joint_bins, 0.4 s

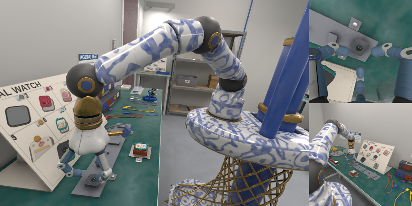R joints -54 59 -19 62 18 61 -57, 489 421 846, 0 -1 -100, -4 100 -1, 48, tips 0 -32 132, 27 16 133, -28 16 132. Torso joints 522. Camera 298 702 1170, 14 -93 -33, -98 -18 9

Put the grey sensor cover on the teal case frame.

129 133 131 133 129 115 125 85 128 128 128 128 128 128 128 128 128 128
